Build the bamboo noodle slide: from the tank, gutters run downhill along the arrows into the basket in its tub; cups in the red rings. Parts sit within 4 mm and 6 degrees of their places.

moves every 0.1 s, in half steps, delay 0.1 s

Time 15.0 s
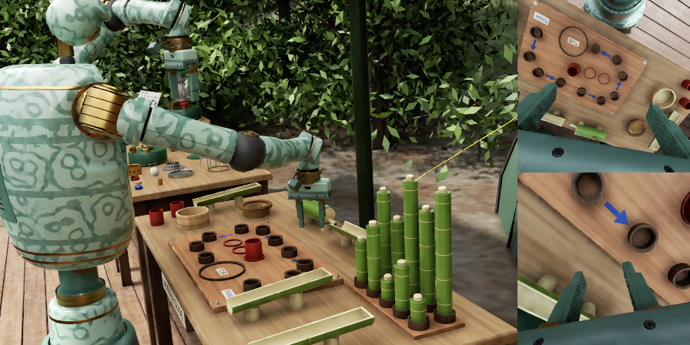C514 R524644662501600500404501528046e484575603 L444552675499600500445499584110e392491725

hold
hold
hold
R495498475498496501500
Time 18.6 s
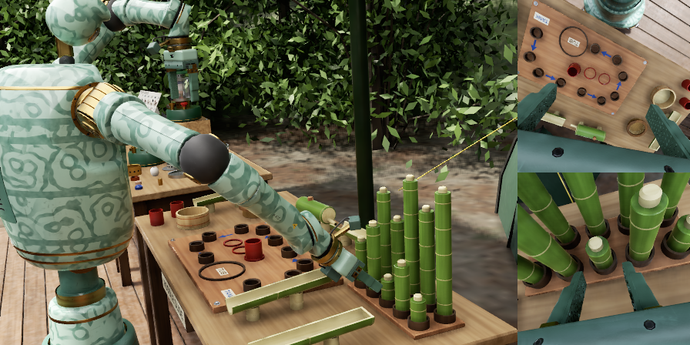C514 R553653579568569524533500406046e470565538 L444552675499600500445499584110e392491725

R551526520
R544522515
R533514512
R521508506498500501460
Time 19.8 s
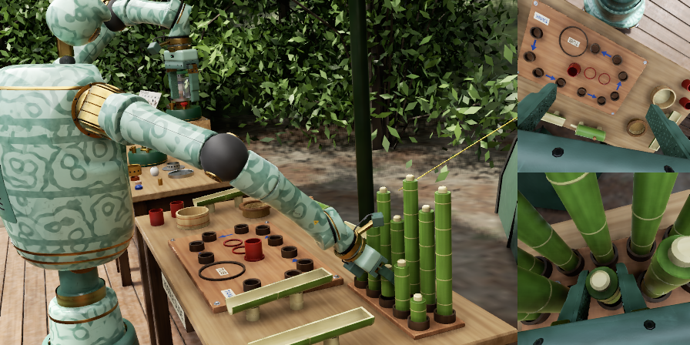C514 R562648583568569523533499406031e476562545 L444552675499600500445499584110e392491725

R488394495500504500500
R473388489500510500500
R455390483500516500500
R431404482500520500500
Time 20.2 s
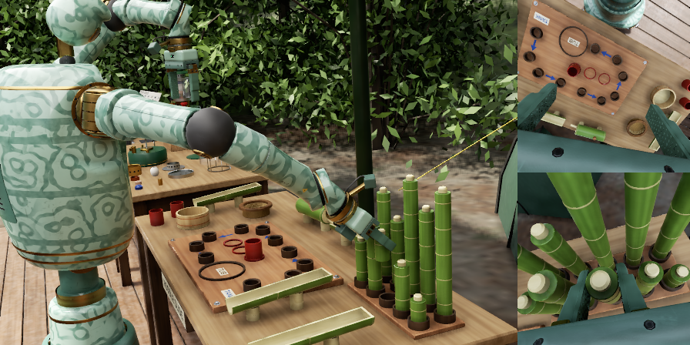C514 R555622580570569517524500403031e469550533 L444552675499600500445499584110e392491726

R405430486500522500500
R392464504500524500500
R390492534500526500500
R398514562500526500500
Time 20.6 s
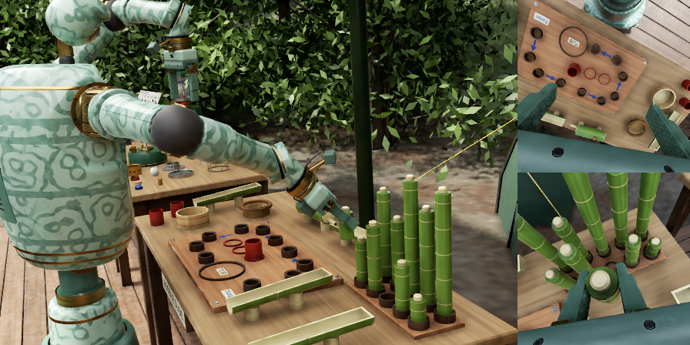C514 R532616583572569504506500400031e459547525 L444552675499600500445499584110e392491725

R408526577498524501500
R414532587500524500500e582520577
R416536590500524500500e593524599
R419532591500524500500
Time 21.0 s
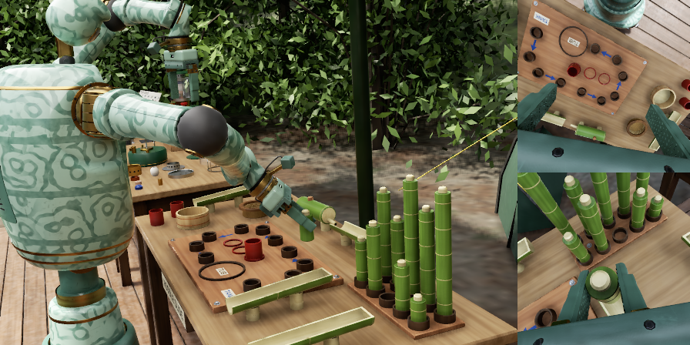C514 R516622599572569493490500400031e474551539 L444552675499600500445499584110e392491725

R416532593500526500500
R415526594500526500500
R415520594501524502500e544548656
R410516595501524502500e531532669
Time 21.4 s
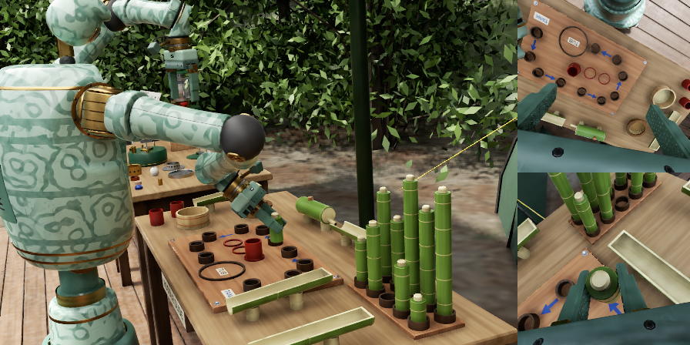C514 R498628619569569480472500404031e487562570 L444552675499600500445499584110e392491725

R406512594500524500500e518502688
R406504591500524500500e500470697
R408496587498526501500
R406494584500526503500
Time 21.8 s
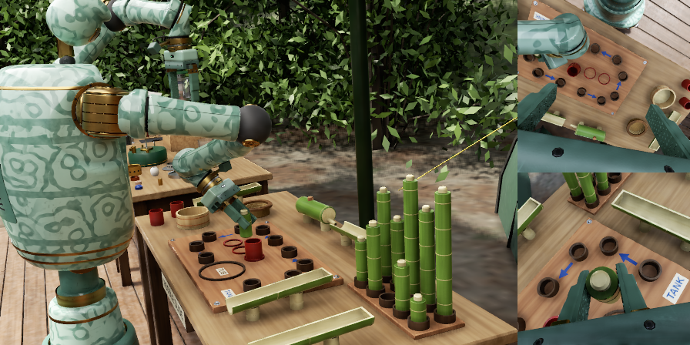C514 R479629639565569468456500410031e487558611 L444552676499600500445499584110e392491725

R403498583501526502500
R406512584501524502500e429504621
R413534577501524502500e428534591
R426554564501520502500e431554568
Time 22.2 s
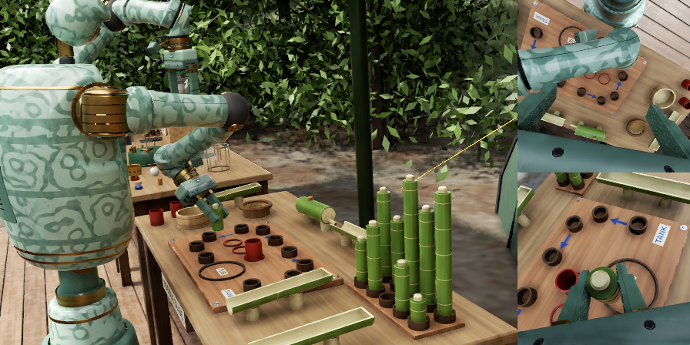C514 R459632657558568456440500420031e472558638 L444552675499600500445499584110e392491725

R451568544503512503500
R471570524503506503500
R488558510
R497538503
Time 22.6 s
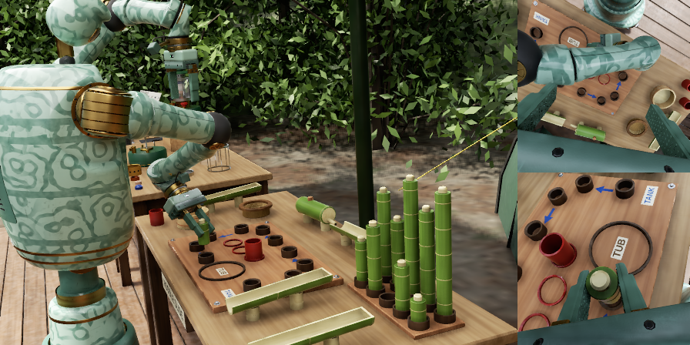C514 R452646663555569453435500424031e463571643 L444552675499600500445499584110e392491725

R499518498
R500504497
R502500499500502500500
hold
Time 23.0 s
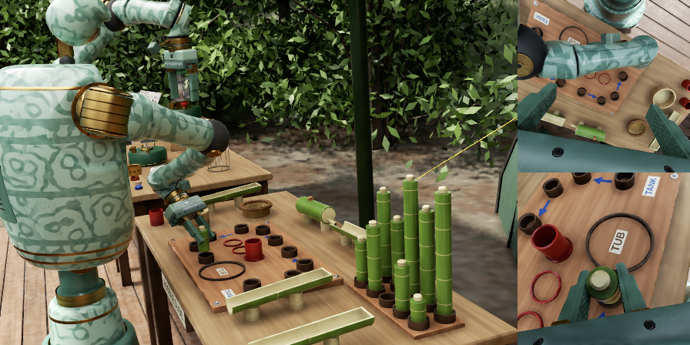C514 R452648663555569453435500424031e462573643 L444552675499600500445499584110e392491725

hold
R500508500
R503518500499500498500
R503524500
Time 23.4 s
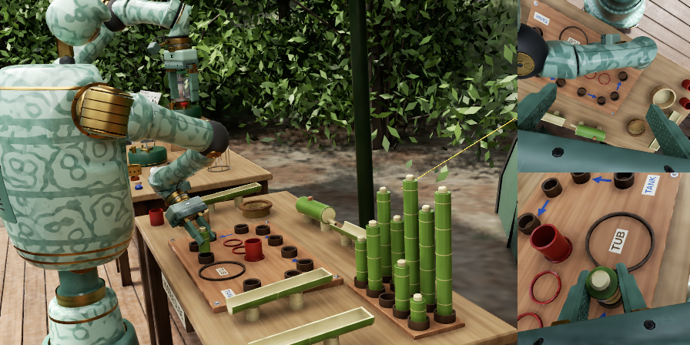C514 R452650663555569452434500425031e461574643 L444552675499600500445499584110e392491725

R501524502
R500522500e494526489
R500520500
R500516500
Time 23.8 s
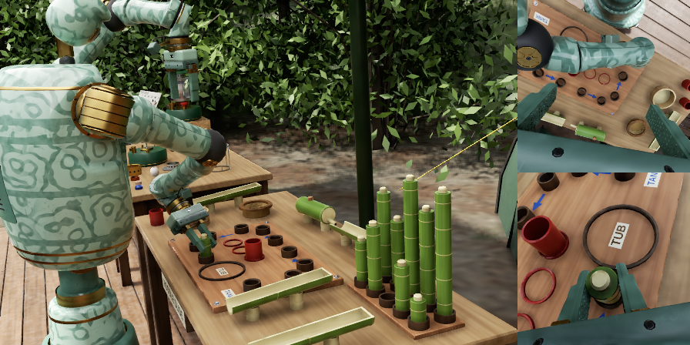C514 R452656663555568452434500425031e460580641 L444552675499600500445499584110e392491725

R500512500
hold
hold
hold
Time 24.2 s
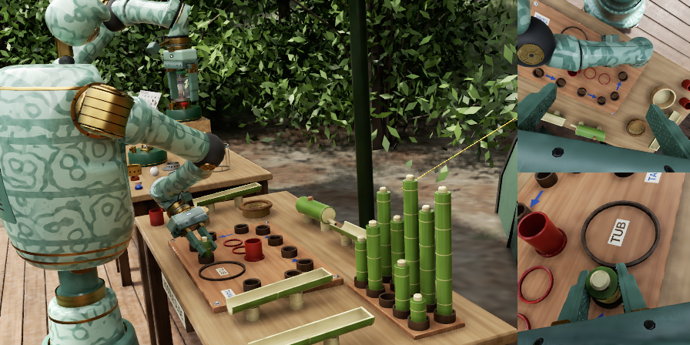C514 R452656663555568452435500424031e459581641 L444552675499600500445499584110e392491725

R500504500500500500514
hold
hold
hold
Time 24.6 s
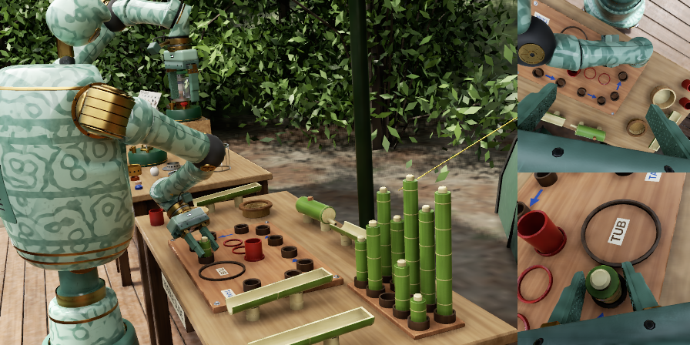C514 R452657663555568452435500424045e459581641 L444552676499600500445499584110e392491725

R489492506
R474480522
R461460538
R460438549
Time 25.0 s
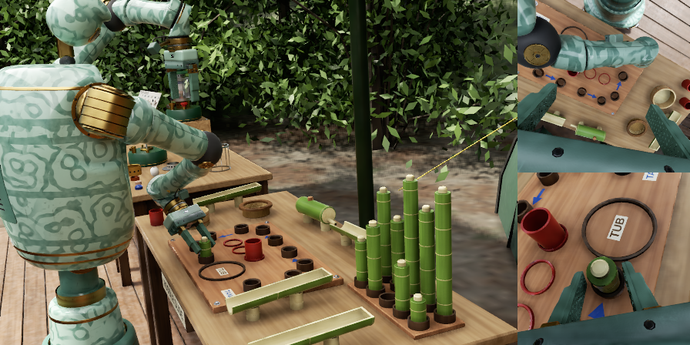C514 R446651669555568452435500424045e455578646 L444552675499600500445499584110e392491725

R492422538500496500500
R548418507500494500500
R589428476500492500500e581442456
R604448450500490500500e592460429
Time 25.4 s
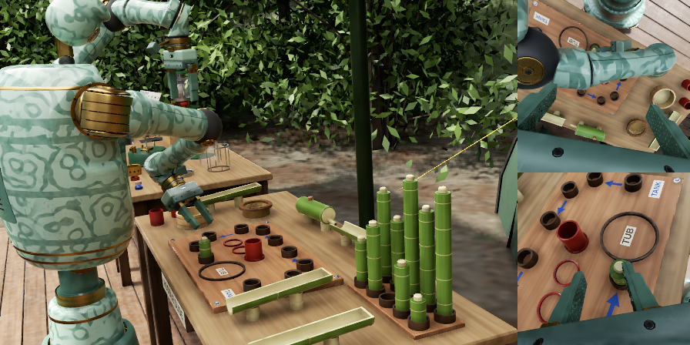C514 R455636671557569455438501422045e463564646 L444552676499600500445500584110e392491726

R604466432500488500500e591474412
R598482418500488500500e582488398
R592494410499490498500
R590502405499490498500e559494386
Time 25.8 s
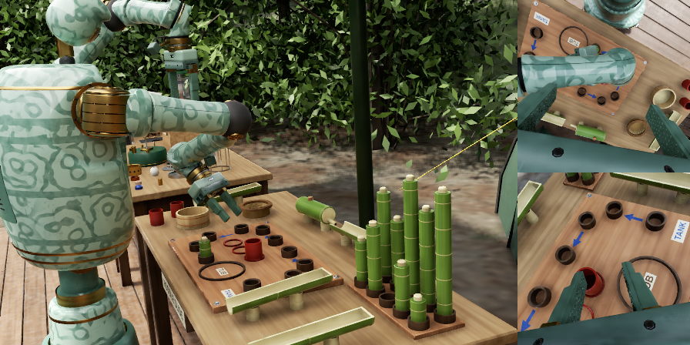C514 R476631654560569460445500417045e481560624 L444552675499600500445500584110e392491726

R586510403499488498500
R582514401500488500500
R579518398500488500500
R576518398499488498500
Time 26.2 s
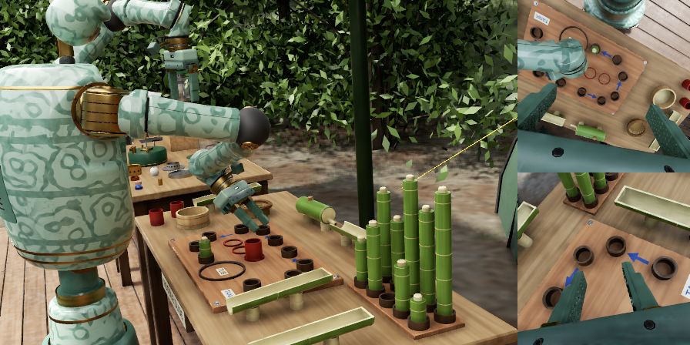C514 R496635630564570467454500411045e489563594 L444552675499600500445500584110e392491726

R577518399500490497500e490514357
R577516399502488499500e481500368
R579512401500488500500
R579510401499488498500
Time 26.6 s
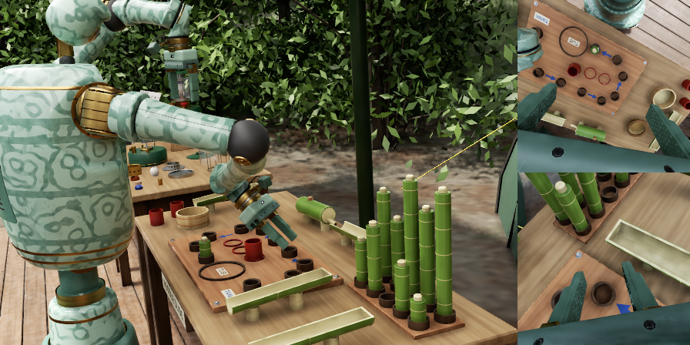C514 R511638610566570471460500408045e486562566 L444552675499600500445500584110e392491726

R582506401500488497500
R583502403502488499500
R585494406500488500500
R588486409500488500500
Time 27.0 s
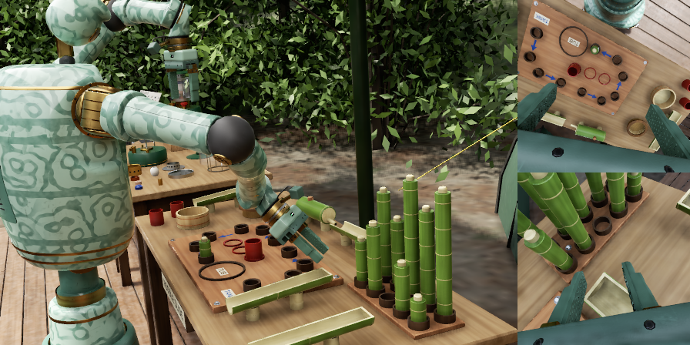C514 R532638587568569478469500405045e478556546 L444552675499600500445500584110e392491726

R589486416502490499500e474472456
R591492425
R584500441500498500500
R565508462
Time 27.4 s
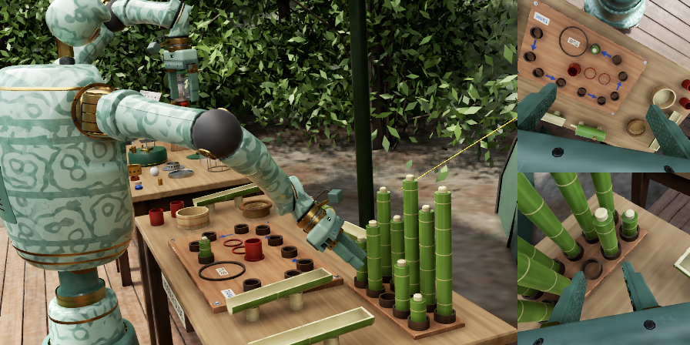C514 R548637572569570480473500404045e475553541 L444552675499600500445499584110e392492726

R543508480
R519504495
hold
hold
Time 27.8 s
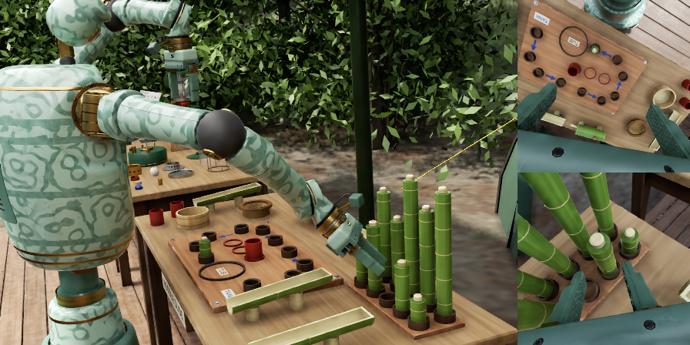C514 R554639570569570481473500404045e476554543 L444552675499600500445499584110e392492725

hold
hold
hold
R498498501
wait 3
R519514495
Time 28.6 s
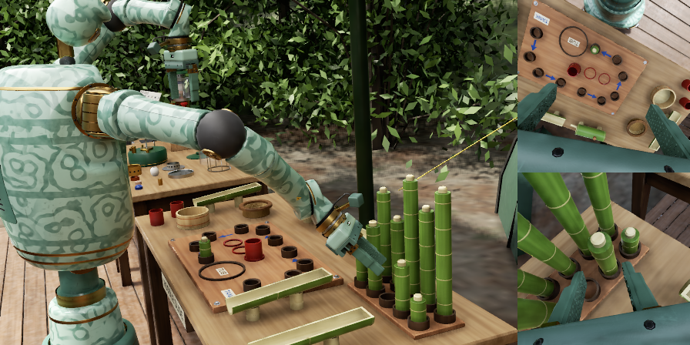C514 R554639570569570480473500404045e476554543 L444552675499600500445499584110e392492725

R538526486
R548530486
R548524486
R538518489
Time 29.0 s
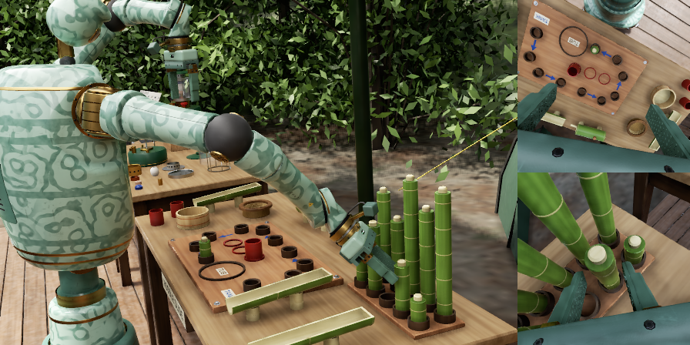C514 R564645567569570480473500404045e480557550 L444552675499600500445499584110e392492725

R528512493500500500460
R515506496500500500460
R504502499500500500469
hold
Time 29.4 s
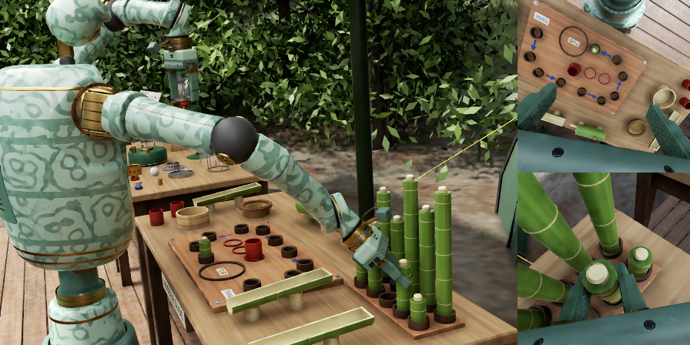C514 R567646566569570480473500404031e482559553 L444552675499600500445499584110e392491725

R499498498
R499484498
R498462501
R495438504
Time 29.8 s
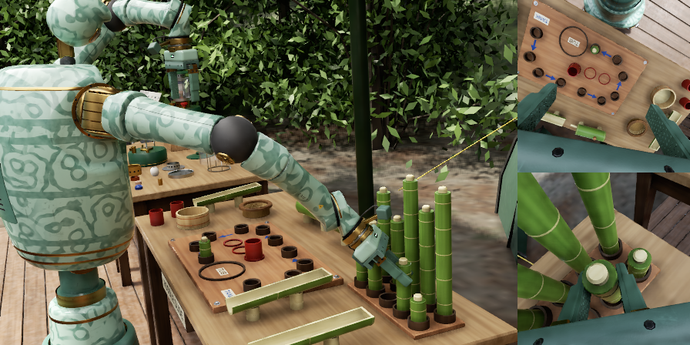C514 R567643566569570480473500404031e481557551 L444552675499600500445499584110e392492725

R488420507500498500500
R468412524500494500500
R446414542499492498500
R425430560499488498500
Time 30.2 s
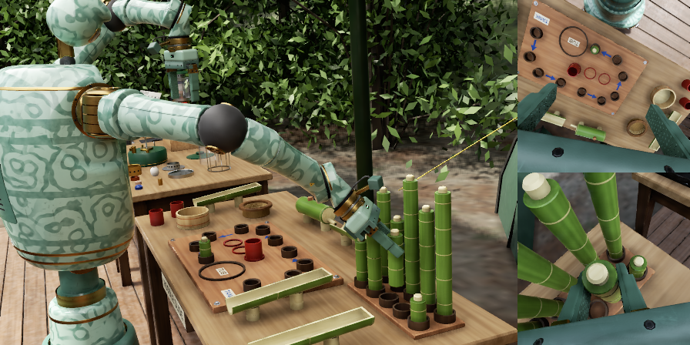C514 R560625571570569483476500403031e475550541 L444552675499600500445499584110e392492725

R411452571500484500500
R406470581500482500500e483490480
R404482588500482500500e497492497
R410488595500482500500
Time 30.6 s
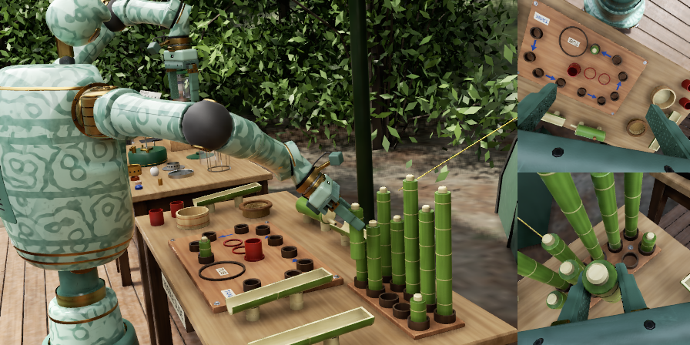C514 R541617588572569492488500401031e471547536 L444552675499600500445499584110e392491725

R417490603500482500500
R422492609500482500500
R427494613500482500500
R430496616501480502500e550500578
